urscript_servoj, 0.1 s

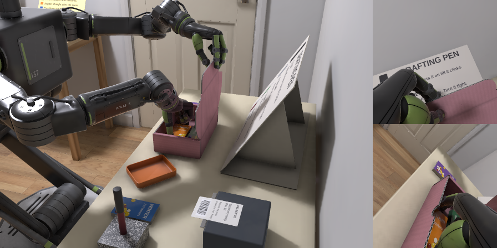R joints 79 23 -80 77 98 -59 -45, 540 3 15, 14 2 -99, -1 100 2, 96, tips 15 -14 122, 24 106 124, 6 108 125, -10 40 64, -22 40 58. L joints 84 31 -65 94 42 -60 68, 639 43 225, 39 -41 -82, -90 0 -43, 4, tips 16 -34 125, 25 -54 127, 7 -52 126, -10 -40 66, -21 -39 60. Torso joints 255. Base. Camera 858 -855 561, -28 82 -49, 95 31 -2
servoj([1.3723, 0.4069, -1.3935, 1.3495, 1.7127, -1.0290, -0.7914]) # right
rq_move(0) # right
set_thumb([0.015, -0.014, 0.122]) # right
set_index([0.024, 0.106, 0.124]) # right
set_middle([0.006, 0.108, 0.125]) # right
set_ring([-0.010, 0.040, 0.064]) # right
set_little([-0.022, 0.040, 0.058]) # right
servoj([1.4601, 0.5375, -1.1406, 1.6429, 0.7401, -1.0454, 1.1922]) # left
rq_move(245) # left
set_thumb([0.016, -0.034, 0.125]) # left
set_index([0.025, -0.054, 0.127]) # left
set_middle([0.007, -0.052, 0.126]) # left
set_ring([-0.010, -0.040, 0.066]) # left
set_little([-0.021, -0.039, 0.060]) # left
set_torso([0.255])
set_base([0.000, 0.000, 0.0000])

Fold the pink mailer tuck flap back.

servoj([1.3730, 0.4031, -1.3977, 1.3454, 1.7103, -1.0333, -0.7895]) # right
set_thumb([0.016, -0.014, 0.123]) # right
set_index([0.024, 0.105, 0.124]) # right
set_middle([0.006, 0.109, 0.125]) # right
set_ring([-0.010, 0.040, 0.065]) # right
set_little([-0.022, 0.040, 0.059]) # right
servoj([1.4193, 0.5519, -1.1412, 1.6783, 0.6431, -1.0006, 1.2289]) # left
rq_move(255) # left
set_thumb([0.016, -0.042, 0.122]) # left
set_index([0.023, -0.048, 0.124]) # left
set_middle([0.006, -0.051, 0.124]) # left
set_ring([-0.010, -0.041, 0.064]) # left
set_little([-0.021, -0.039, 0.058]) # left
set_base([0.000, 0.000, -0.0002])
